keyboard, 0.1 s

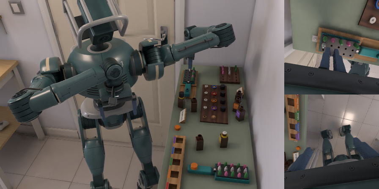R -141 710 799, 0 100 0, -97 0 -23, 110. L 209 868 1359, 0 100 1, -21 1 -98, 10. Base. Camera 952, -5 61 79, 100 7 0

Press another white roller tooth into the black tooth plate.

L> x4
